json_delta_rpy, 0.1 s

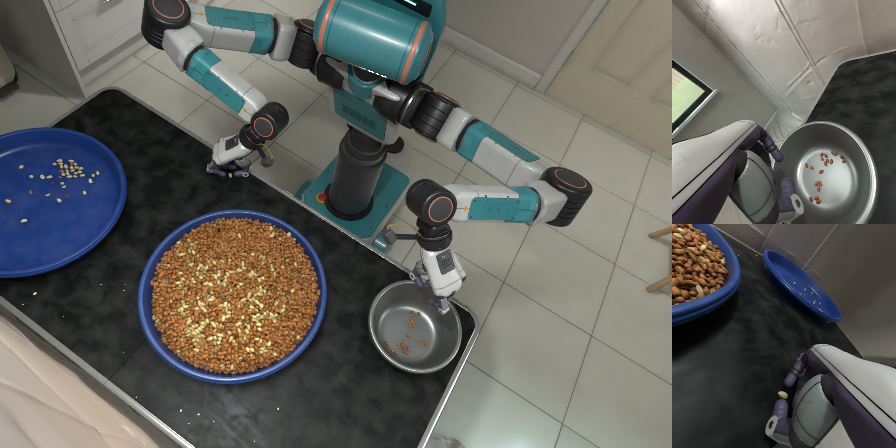R 450 -183 697, -2 2 -100, 62 -78 -3, 6, tips 17 30 104, 18 65 105, 7 37 87, -9 32 78, -18 32 70. L 520 389 850, 0 0 -100, -45 -89 0, 9, tips 17 -28 104, 18 -67 105, 7 -36 87, -9 -32 78, -19 -32 70. Camera 990 327 1711, -49 -17 -85, -54 83 14

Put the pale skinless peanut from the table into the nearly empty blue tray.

{"right": {"position": {"x": 0.2, "y": 0.1, "z": -0.3}, "grip": 0.00, "thumb": {"thumb_x": 0.0, "thumb_y": 1.5, "thumb_z": 0.0}, "index": {"index_x": 0.0, "index_y": -1.4, "index_z": 0.1}}, "left": {"position": {"x": -0.1, "y": -0.1, "z": 0.0}}}
